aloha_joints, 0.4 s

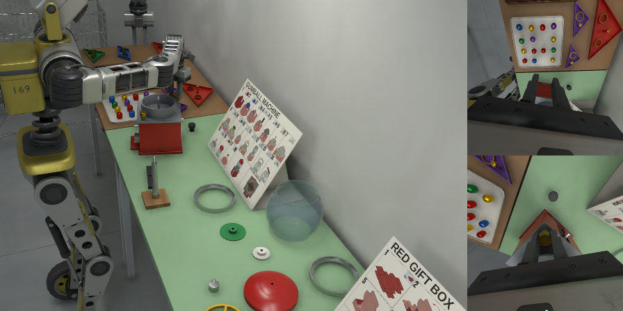R joints 84 -17 -90 51 -96 88 26, 455 141 170, 0 0 -100, 67 -74 0, 23. L joints 123 75 -110 110 -78 98 -71, 379 363 307, 0 0 -100, 97 -26 0, 26. Torso joints 470. Base. Camera -31 -1518 1024, 34 77 -54, 92 -38 5
[2.148, 1.316, -1.921, 1.917, -1.366, 1.718, -1.238, 0.24, 1.462, -0.289, -1.571, 0.895, -1.675, 1.528, 0.454, 0.21, 0.470, 0.000, 0.000, 0.000]

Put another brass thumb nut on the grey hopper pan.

[2.148, 1.316, -1.921, 1.916, -1.366, 1.718, -1.239, 0.24, 1.455, -0.293, -1.563, 0.891, -1.691, 1.536, 1.191, 0.00, 0.470, 0.000, 0.000, 0.000]
